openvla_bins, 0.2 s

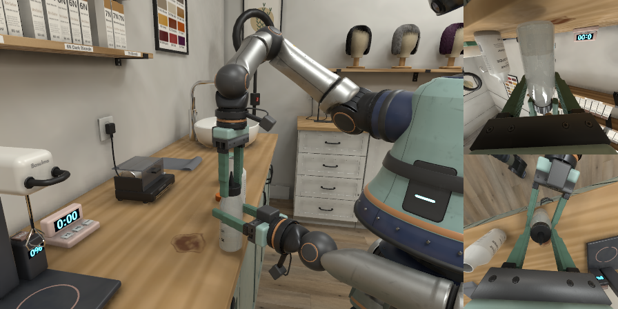R -2 73 653, -1 96 28, -56 22 -80, 41. L -10 125 676, -71 -20 68, -71 19 -68, 51. Camera 411, 1 -96 -27

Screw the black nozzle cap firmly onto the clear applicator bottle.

128 128 128 128 128 128 101 128 128 128 128 128 128 145
